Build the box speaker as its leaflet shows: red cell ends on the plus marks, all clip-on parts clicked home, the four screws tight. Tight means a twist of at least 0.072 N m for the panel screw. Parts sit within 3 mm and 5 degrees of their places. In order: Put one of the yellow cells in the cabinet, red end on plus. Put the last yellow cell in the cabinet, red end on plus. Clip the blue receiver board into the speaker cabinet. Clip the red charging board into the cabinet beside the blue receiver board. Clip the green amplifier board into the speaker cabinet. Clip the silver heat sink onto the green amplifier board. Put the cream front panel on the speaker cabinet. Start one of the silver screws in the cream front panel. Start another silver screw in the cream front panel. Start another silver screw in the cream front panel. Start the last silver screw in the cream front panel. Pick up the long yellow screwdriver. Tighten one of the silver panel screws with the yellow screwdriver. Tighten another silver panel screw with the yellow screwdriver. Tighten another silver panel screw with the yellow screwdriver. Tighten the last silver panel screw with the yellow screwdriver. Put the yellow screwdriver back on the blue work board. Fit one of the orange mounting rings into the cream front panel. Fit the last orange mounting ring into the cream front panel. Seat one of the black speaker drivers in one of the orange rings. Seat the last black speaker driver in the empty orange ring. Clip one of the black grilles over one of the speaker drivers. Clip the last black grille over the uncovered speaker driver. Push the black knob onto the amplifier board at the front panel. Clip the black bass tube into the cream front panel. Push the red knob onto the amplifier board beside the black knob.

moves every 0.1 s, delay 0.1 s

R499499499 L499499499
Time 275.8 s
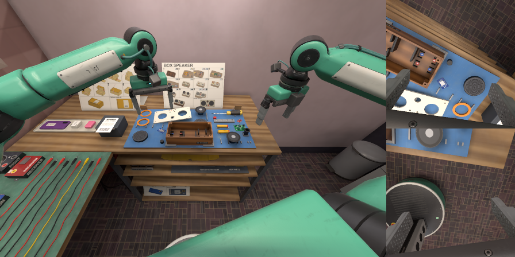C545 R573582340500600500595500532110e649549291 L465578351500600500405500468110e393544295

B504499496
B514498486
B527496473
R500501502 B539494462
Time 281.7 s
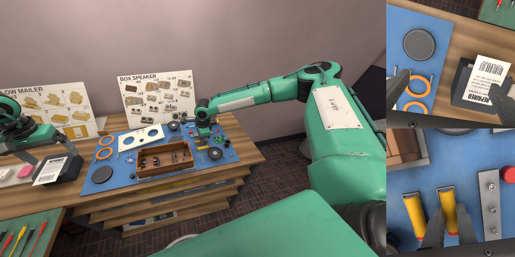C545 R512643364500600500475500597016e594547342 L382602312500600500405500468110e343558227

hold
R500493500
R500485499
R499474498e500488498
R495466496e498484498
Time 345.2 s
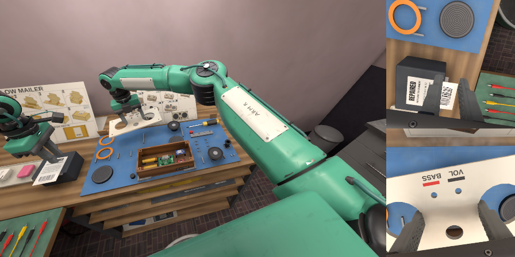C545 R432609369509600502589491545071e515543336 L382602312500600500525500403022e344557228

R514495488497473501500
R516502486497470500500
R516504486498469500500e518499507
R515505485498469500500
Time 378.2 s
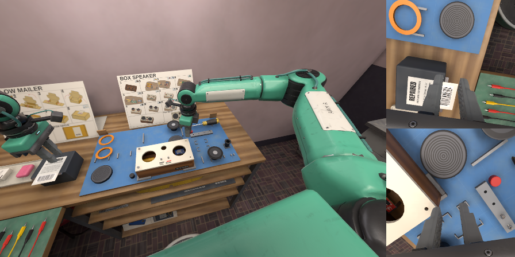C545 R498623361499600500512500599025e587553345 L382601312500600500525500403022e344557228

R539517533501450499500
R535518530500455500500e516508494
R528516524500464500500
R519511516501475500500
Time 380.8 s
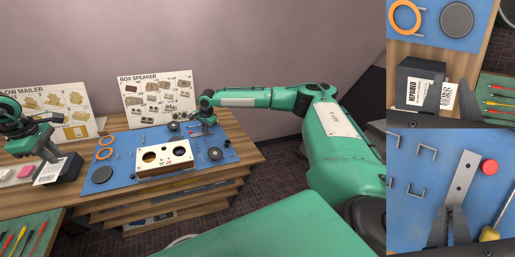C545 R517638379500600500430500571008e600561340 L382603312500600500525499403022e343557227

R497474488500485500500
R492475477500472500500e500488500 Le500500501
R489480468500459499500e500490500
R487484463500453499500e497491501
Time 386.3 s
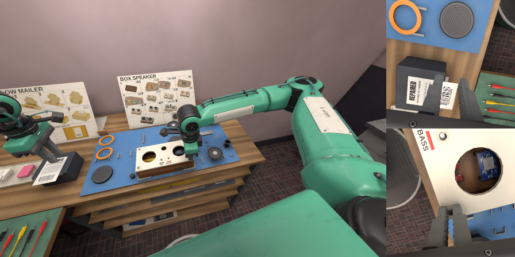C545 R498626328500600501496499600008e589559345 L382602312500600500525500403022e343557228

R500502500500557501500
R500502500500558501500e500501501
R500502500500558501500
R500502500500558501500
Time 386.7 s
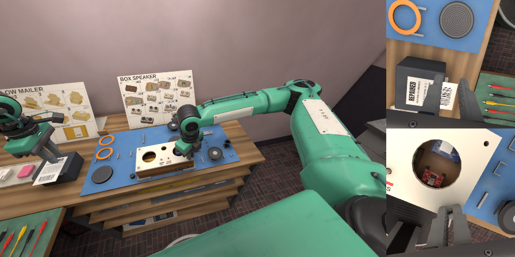C545 R498625328501600501579499561008e589560345 L382602312500600500525500403022e343557228

R500502500500558501500e501505500
R500502500500558501500
R500502500501558501500e500504500
R500502500501558501500
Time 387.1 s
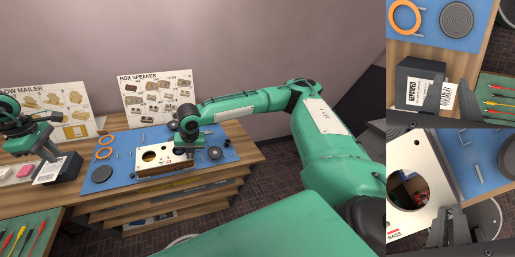C545 R498625328501600500600499491008e589560345 L382601312500600500525500403022e343557228

R500502500500558501500e502502500
R500502500500553501500
R500502500501534501500
hold
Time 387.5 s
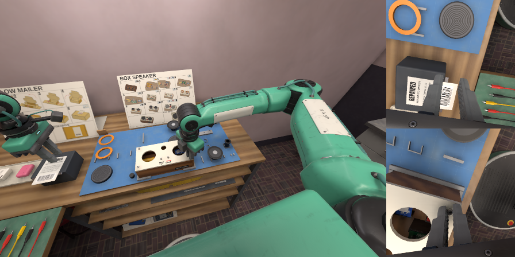C545 R498625328500600500560500420008e589561345 L382601312500600500525500403022e343557228

hold
hold
R501501500
R501500500500500500514
hold
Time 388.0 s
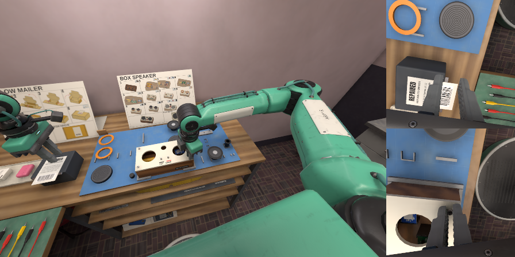C545 R498625328500600501551501414008e589561345 L382601312500600500525500403022e344557228

hold
hold
R501499499
R501495499
R501490501500498500500
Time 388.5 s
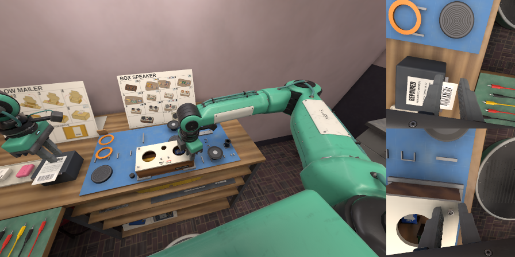C545 R498625328500600501551500414022e589561344 L382601312500600500525500403022e344557228

R505486508500487500500
R509485516500474500503
R513493524500463500500
R516501529500455500500e517500494
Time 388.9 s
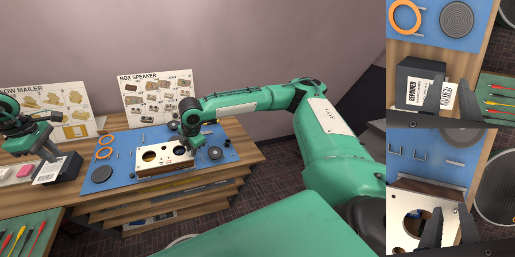C545 R500620332500600501566500425024e592559344 L382601312500600500525500403022e344557228

R517506531500451500500e516499493
R517506531500451500500
R517507531500451500500
R517506531500451500500
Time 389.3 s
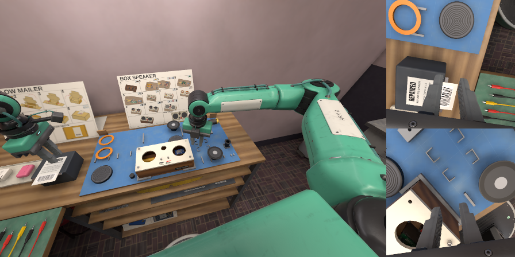C545 R507622347500600500600500494025e601560340 L382602312500600500525499403022e344557228

R516508530500451499500
R516509531501451499500e507502497
R516509531501450500500e504500498
R517508531500450500500e504500498
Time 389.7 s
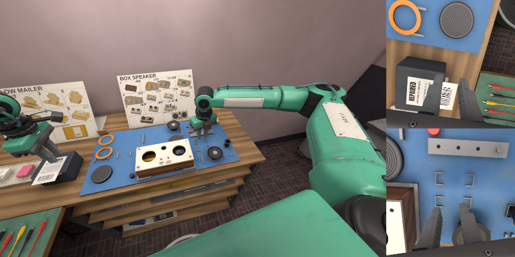C545 R514626360500600500579500562025e604560338 L382601312500600500525500403022e344557228

R517509531500451500500
R516509531500451500500
R516509529501453500500
R514507527501457500500e500501500
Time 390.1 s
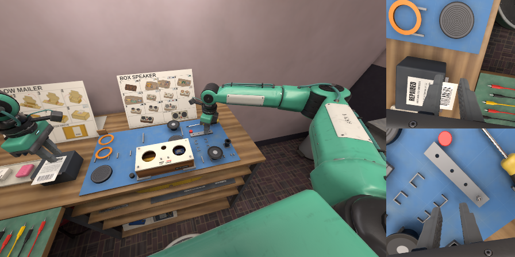C545 R521630374500600499518501598025e606562338 L382601312500600500525500403022e343557228

R511505519501468500500
R507503512501480500500
R503502505500490500500
hold
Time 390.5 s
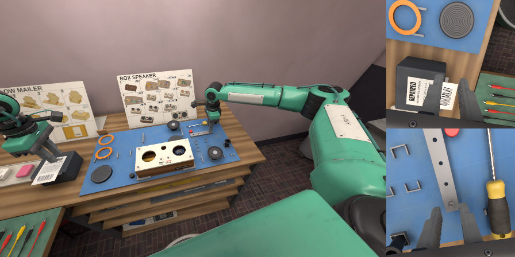C545 R525632381500600500478500598025e606562337 L382601312500600500525500403022e343557228

hold
hold
R501501498
R501505498501500500500
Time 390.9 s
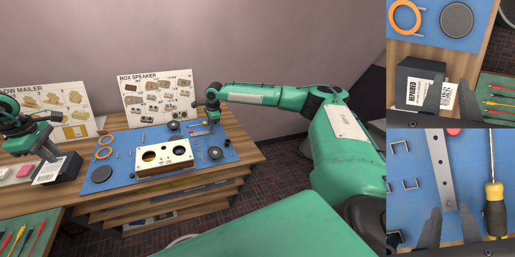C545 R525633382500600500475500597025e606562338 L382601312500600500525500403022e344557228

R501510497
R501513497
R501511498
R501507499
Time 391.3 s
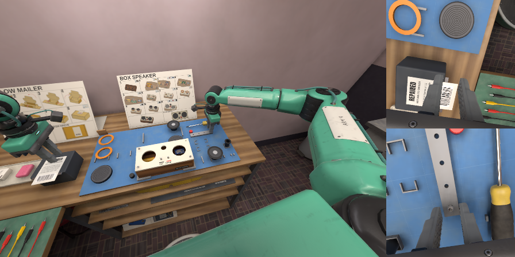C545 R525637381500600500475500597025e606564337 L382601312500600500525500403022e343557228

R500503499
hold
hold
R501499500500501500475
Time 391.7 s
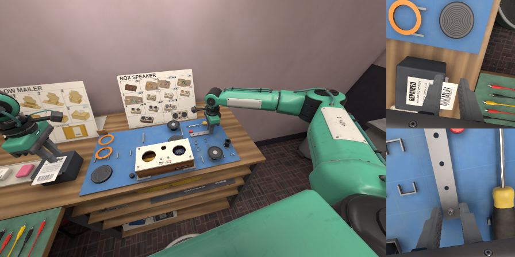C545 R525639381500600500475500597025e606565337 L382601312500600500525500403022e343557228

hold
R500499499
hold
hold
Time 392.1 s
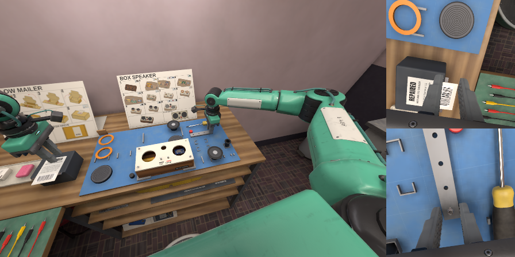C545 R525639381500600500476500597025e606565337 L382601312500600500525500403022e343557228

hold
hold
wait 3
R501494499
R500487498500498500500
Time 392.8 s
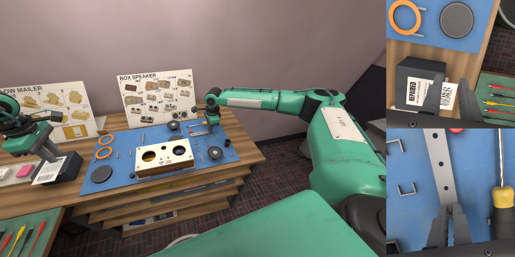C545 R525639381500600500476500597008e606565337 L382601312500600500525499403022e343557228

R496478495500489500500
R491474490500478500500e497489502
R485477485501465500500e493488504
R481483481500455500500e490491506
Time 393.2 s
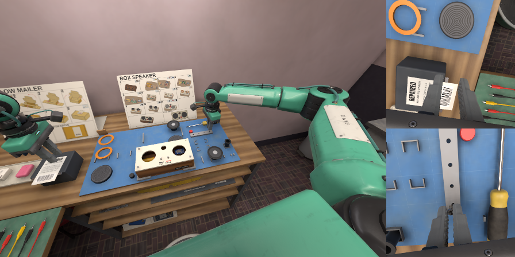C545 R522630378500600501455499589008e605561338 L382601312500600500525499403022e343557228

R478487479500449500500e488495506
R478488479500448500500e487496506
R479488479500449500500e487497506
R479487479500449500500e486495506
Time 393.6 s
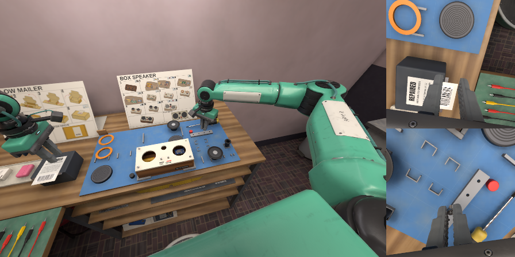C545 R513624370500600501406500535008e600558340 L382601312500600499525499403022e344557228

R479487479500449500500e483496507
R478488478500448500500e483496507 Le501497502
R479491479500449500500e484496506
R479495479500448500500e482499507
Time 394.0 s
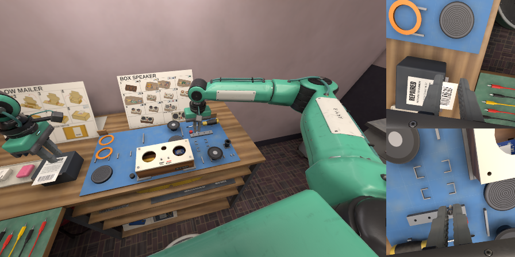C545 R503619361500600500408500460008e594556343 L382601312500600500525500403022e344556228

R479497480500449500500e481500507 Le501503503
R480501480500451500500e482502506
R484502483500462500500e483504505
R489499489500474500500e488500503
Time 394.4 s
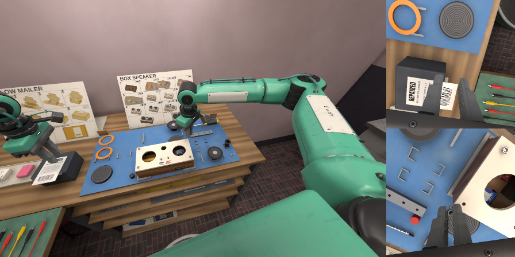C545 R496619353500600500452500412008e588556345 L382602312500600499525499403022e344557228

R496500494500486500500 Le500501501
hold
hold
R501501499
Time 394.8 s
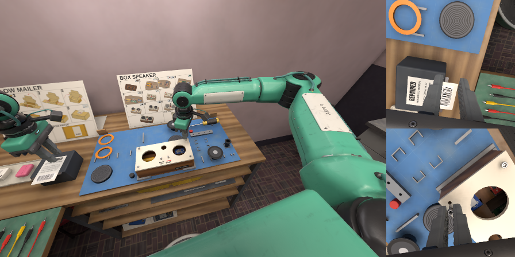C545 R493619351500600500475500403008e585555345 L382601312500600500525500403022e344557228

hold
hold
R501500499
R501502500
R502504500500500501500
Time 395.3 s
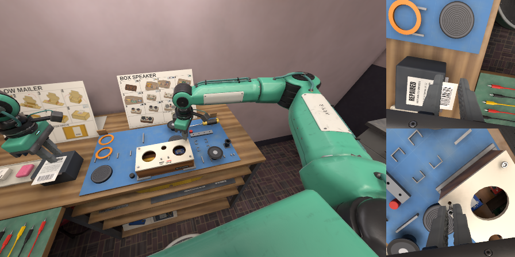C545 R492619351500600500475500403008e585555345 L382601312500600500525499403022e344557228

R501505500
R501504500
R501503499
R501503499
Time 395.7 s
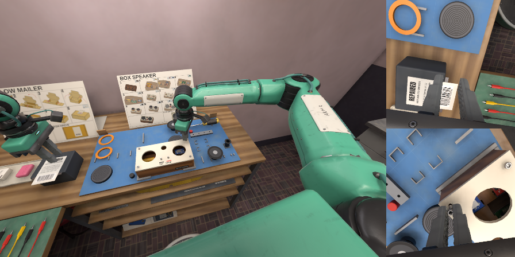C545 R493621351499600500475500403008e586557345 L382601312500600500525500403022e344557228

R501504499
R501505499
R501505499
R500505500
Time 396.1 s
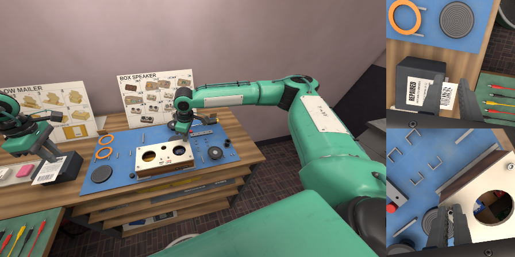C545 R493623351499600500475500403008e586558345 L382601312500600500525500403022e344557228

R500503500
R501499499
hold
hold
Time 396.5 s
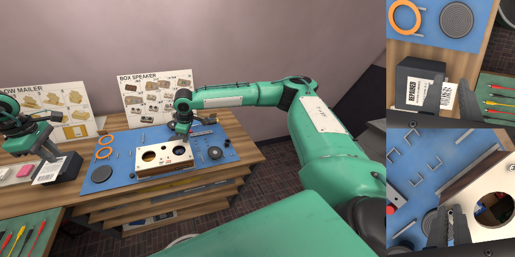C545 R493624351499600500475500403008e585558346 L382601312500600500525500403022e344557228

hold
hold
hold
R500500499500511500500
R500501500500524500500
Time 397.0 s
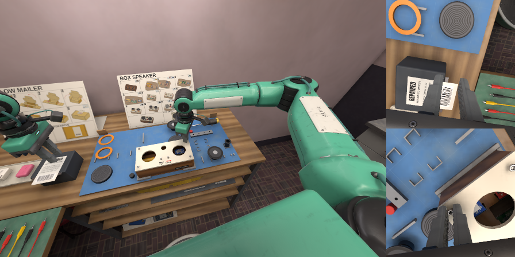C545 R493624351499600500473500404008e585558345 L382601312500600500525500403022e344557228

R500501499500538500500
R500501499500550501500e499502500
R500501499500557501500
R500501499500558501500
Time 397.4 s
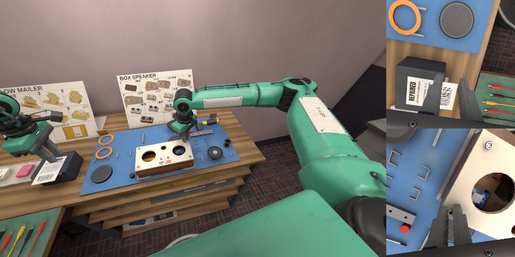C545 R493624351499600501430500429008e585559346 L382601312500600500525500403022e344557228

R500501499499557500500e498503501
R500501499499558501500
R500501499500558501500e499501501
R500501499500558501500
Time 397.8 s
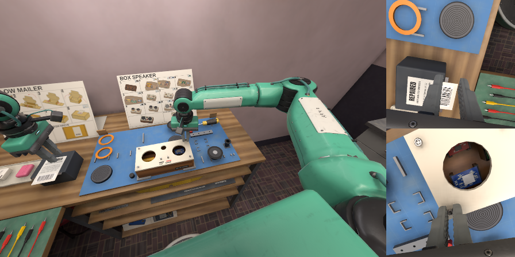C545 R493624351500600501400500506008e585560346 L382601312500600500525500403022e344557228

R500501499499557501500
R500501499499558501500e498501501
R500501499499558501500
R500501499499558500500
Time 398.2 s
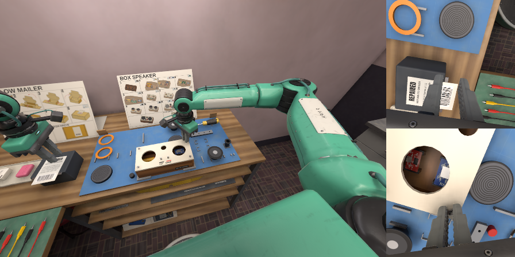C545 R493624351499600501439499579008e585560345 L382601312500600500525500403022e343557228

R500501499499557500500
R499502500500558501500e498502501
R499502500500558501500
R500502500500558501500
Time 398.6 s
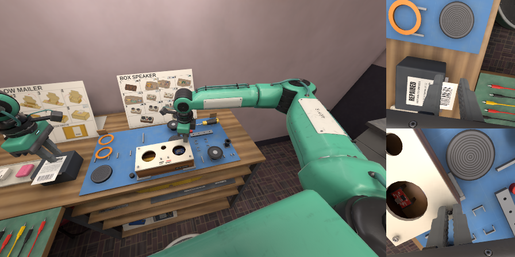C545 R493624351500600501519499598008e585560346 L382601312500600500525500403022e343557228

R500502500499558501500
R500502500499558501500e500502500
R500502500500558501500
R500502500500558501500
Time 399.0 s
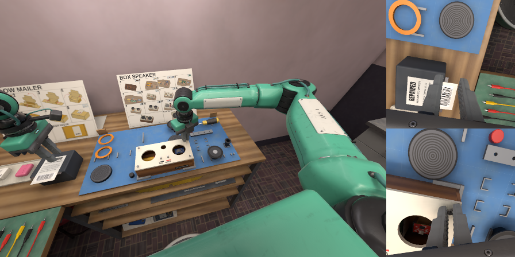C545 R493624351500600500591500541008e585561346 L382601312500600500525500403022e344557228

R500502500500557501500
R500502500500557501500e500503500
R500502500500558501500
R500502500500559501500
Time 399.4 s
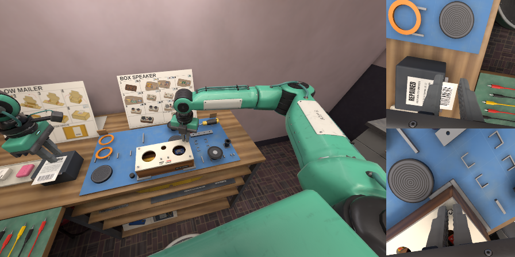C545 R493625351500600501591501459008e585563346 L382601312500600500525500403022e344557228

R500502500500558501500e500504500
R500502500500553501500
R500502500500534501500
R500502500500514501500
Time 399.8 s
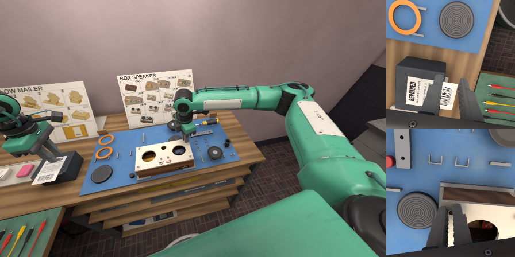C545 R493625351500600501541501409008e585564346 L382601312500600500525500403022e344557228

hold
hold
R500501500500500500500
R500500500500500500514
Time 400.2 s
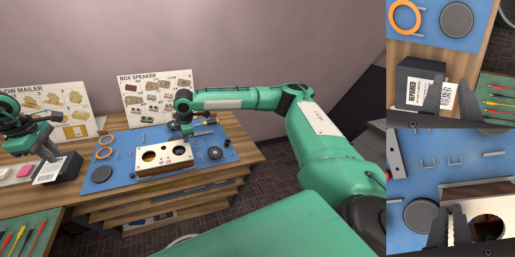C545 R492625351499600501530501405008e586564346 L382601312500600500525500403022e343557228

hold
hold
hold
R502498498
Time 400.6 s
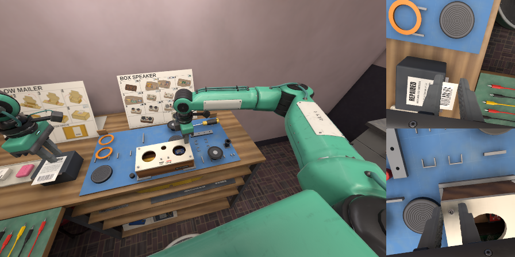C545 R492625351500600501530501405022e586564345 L382601312500600500525499403022e344557228

R502494499
R502489501500497500500
R505485508500484500500e501489500
R510485516500470499526
